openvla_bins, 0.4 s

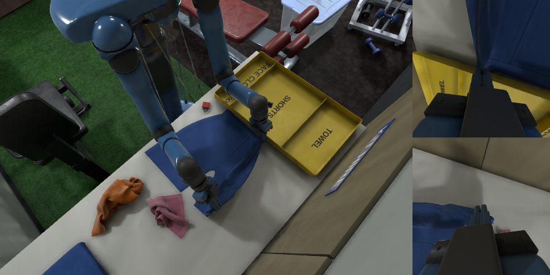R 43 266 995, 48 72 49, -41 68 -61, 3. L 267 -7 1210, 25 58 78, -66 -49 57, 6. Base. Camera 1206, -4 -41 -91

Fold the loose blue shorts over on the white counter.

127 126 128 127 127 127 0 127 126 128 127 130 127 0 128 128 128
